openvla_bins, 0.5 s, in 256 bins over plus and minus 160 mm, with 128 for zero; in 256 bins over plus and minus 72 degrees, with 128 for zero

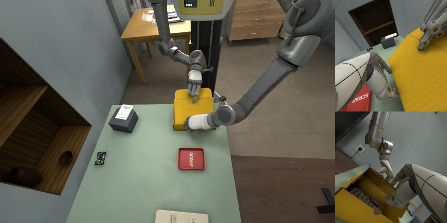R 135 -62 772, -14 95 27, -14 25 -96, 16, tips 15 29 134, 16 74 136, 7 47 80, -11 44 71. L 131 73 750, 6 37 93, 100 -1 -6, 31, tips 13 -18 134, 16 -84 135, 7 -47 80, -11 -44 71. Base. Camera 715, -14 -60 -79

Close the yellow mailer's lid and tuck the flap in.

131 136 152 125 128 129 45 128 125 128 128 129 128 128 128 128 128 128 128 128 128 128 128 128 128 76 128 128 128 128 128 128 128 128 128 128 128 128 128 128 128
